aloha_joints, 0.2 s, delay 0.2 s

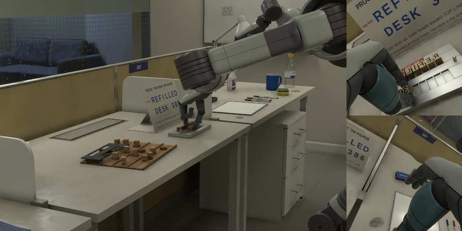R joints 77 55 -34 129 52 -97 51, 647 -248 288, 0 0 -100, 100 0 0, 119, tips 21 -14 152, 30 130 154, 6 130 155. L joints 95 48 -90 118 31 -83 91, 678 147 40, -1 1 -100, -97 -25 1, 4, tips 22 -40 153, 24 -73 155, 9 -55 78. Torso joints 420. Base. Camera -602 2032 555, 58 -79 -20, -81 -59 0
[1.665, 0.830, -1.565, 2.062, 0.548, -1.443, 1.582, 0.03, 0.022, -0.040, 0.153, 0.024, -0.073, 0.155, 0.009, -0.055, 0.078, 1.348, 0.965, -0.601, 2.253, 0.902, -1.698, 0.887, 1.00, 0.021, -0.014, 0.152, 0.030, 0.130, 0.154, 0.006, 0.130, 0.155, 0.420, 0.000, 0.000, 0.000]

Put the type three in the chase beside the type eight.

[1.665, 0.830, -1.565, 2.061, 0.548, -1.443, 1.582, 0.06, 0.022, -0.039, 0.152, 0.024, -0.076, 0.155, 0.009, -0.055, 0.078, 1.348, 0.966, -0.601, 2.253, 0.902, -1.698, 0.887, 1.00, 0.021, -0.014, 0.152, 0.030, 0.130, 0.154, 0.006, 0.130, 0.155, 0.420, 0.000, 0.000, 0.000]
